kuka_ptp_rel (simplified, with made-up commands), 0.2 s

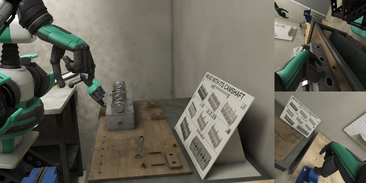R joints 110 87 -44 120 -81 108 -146, 347 -347 1215, 0 0 -100, 100 1 0, 30, tips 15 16 125, 15 78 126, 6 44 74, -10 40 66, -22 39 59. L joints 140 134 -118 129 110 -78 -97, 336 381 935, 55 0 -83, -5 100 -4, 10, tips 15 -29 124, 16 -65 125, 6 -44 73, -10 -40 64, -22 -40 57. Torso joints 217. Base. Camera 461 -944 1341, 5 97 -26, 100 -6 -5

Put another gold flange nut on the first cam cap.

R: GRIP(30.4)
L: PTP_REL {A1 -2.56, A2 -0.13, A3 -0.75, A4 -0.47, A5 0.22, A6 2.48, A7 -2.24}
L: GRIP(10.2)
L: SET_middle({middle_x 0.8, middle_y 0.0, middle_z 1.1})
L: SET_little({little_x 1.0, little_y 1.0, little_z 1.3})
